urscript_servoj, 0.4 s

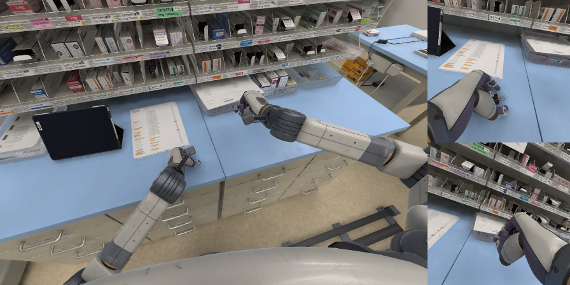R joints 50 59 -64 124 8 -50 87, 579 -163 951, 48 34 -81, 87 -4 50, 0, tips 21 44 80, 17 46 124, 6 43 75, -10 41 66, -22 39 60. L joints 7 15 -42 121 -16 -72 96, 488 18 817, 38 -57 -73, -83 -55 0, 26, tips 15 -19 125, 15 -76 125, 6 -44 74, -10 -40 66, -22 -39 59. Torso joints 660. Camera 124 -11 1364, 61 -9 -79, -14 -99 0
servoj([0.8671, 1.0263, -1.1177, 2.1665, 0.1437, -0.8691, 1.5173]) # right
rq_move(255) # right
set_thumb([0.021, 0.044, 0.080]) # right
set_index([0.017, 0.046, 0.124]) # right
set_middle([0.006, 0.043, 0.075]) # right
set_ring([-0.010, 0.041, 0.066]) # right
set_little([-0.022, 0.039, 0.060]) # right
servoj([0.1169, 0.2683, -0.7338, 2.1163, -0.2872, -1.2583, 1.6711]) # left
rq_move(186) # left
set_thumb([0.015, -0.019, 0.125]) # left
set_index([0.015, -0.076, 0.125]) # left
set_middle([0.006, -0.044, 0.074]) # left
set_ring([-0.010, -0.040, 0.066]) # left
set_little([-0.022, -0.039, 0.059]) # left
set_torso([0.660])

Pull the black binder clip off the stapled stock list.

set_thumb([0.021, 0.044, 0.081]) # right
set_index([0.017, 0.047, 0.125]) # right
set_middle([0.006, 0.044, 0.075]) # right
set_ring([-0.010, 0.040, 0.067]) # right
servoj([0.1413, 0.2672, -0.7097, 2.1832, -0.2472, -1.3353, 1.6305]) # left
set_thumb([0.016, -0.018, 0.124]) # left
set_index([0.015, -0.075, 0.125]) # left
